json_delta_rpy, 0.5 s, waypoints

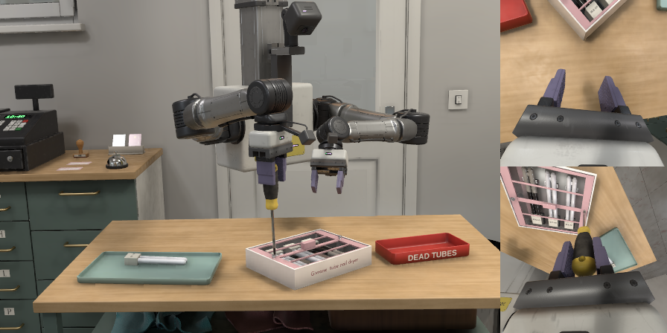R 657 -441 226, 0 0 -100, 38 -93 0, 31. L 483 -138 126, 41 -50 -76, -77 -64 1, 56. Base. Camera 1667 -1161 496, -82 54 -19, 55 83 -3

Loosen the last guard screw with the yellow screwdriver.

{"right": {"position": {"x": 2.0, "y": 1.0, "z": 0.4}, "rotation": {"roll": 0.1, "pitch": 0.0, "yaw": -61.4}, "grip": 0.23}, "left": {"position": {"x": 0.2, "y": 0.2, "z": -0.1}}, "base": {"forward": -0.1, "left": 0.0, "turn_left": 0.0}}
